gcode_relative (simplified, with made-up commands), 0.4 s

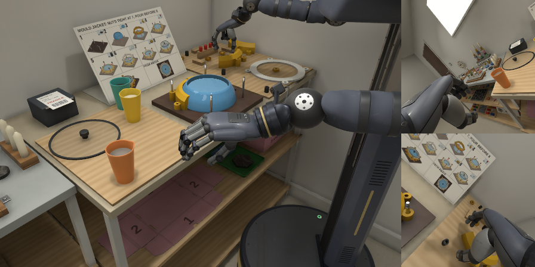R 400 -480 920, 1 0 -100, 91 -42 1, 64, tips 15 7 124, 24 86 126, 6 86 126, -10 40 66, -21 40 59. L 374 354 992, 50 7 -87, -86 -11 -50, 44, tips 15 -18 124, 21 -76 125, 4 -77 125, -12 -77 121, -27 -78 109. Base. Camera 291 866 1396, 13 -82 -56, -99 -15 -1

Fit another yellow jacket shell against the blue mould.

T1 G91 G1 X-38.9 Y-76.1 Z-5.2 A0.2 B0.7 C-9.1 S63.9
T2 G91 G1 X0.0 Y0.0 Z0.0 A0.0 B0.0 C0.0 S43.8
